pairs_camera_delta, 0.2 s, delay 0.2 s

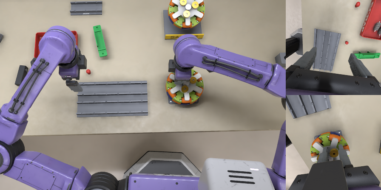R 131 -68 922, 0 29 96, 3 -96 29, 32. L -216 -69 840, 0 29 96, -3 -96 29, 94. Base. Camera 963, 0 -29 -96

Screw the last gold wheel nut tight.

R: position x=+1 y=-3 z=+1 rotation rx=+0.2 ry=+6.5 rz=+21.8 grip=-11 | L: position x=+0 y=+0 z=+0 | base forward=+0 left=+0 turn_left=+0.0
